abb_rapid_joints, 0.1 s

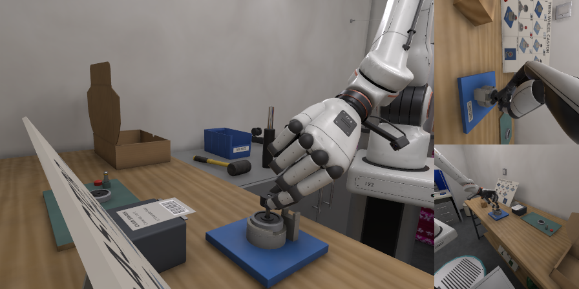R joints 10 5 136 -130 23 75, 574 -188 106, 12 -66 -74, 98 21 -3, 13, tips 22 41 176, 22 85 178, 9 64 89, -15 61 79, -31 60 72. Torso joints 521. Base. Camera 1014 -46 291, -84 -51 -21, -52 85 3
MoveAbsJ [9.9,5.0,135.5,-129.7,22.8,75.1], vmax, fine, tool0;
g_MoveTo 12.7;
Set_thumb [22.0,40.8,176.4];
Set_index [22.5,85.4,178.2];
Set_middle [9.4,64.2,88.7];
Set_ring [-14.7,61.0,79.4];
Set_little [-31.1,59.5,72.4];
Set_torso [521.3];
Set_base [0.0,0.0,0.0];

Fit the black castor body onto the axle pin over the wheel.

MoveAbsJ [9.9,5.8,135.7,-132.2,23.5,77.4], vmax, fine, tool0;
g_MoveTo 0.0;
Set_thumb [24.1,56.6,172.4];
Set_index [24.5,71.3,174.0];
Set_middle [9.3,64.4,89.5];
Set_ring [-15.0,61.5,78.9];
Set_little [-30.1,58.8,72.4];
Set_base [-0.1,-0.2,0.0];
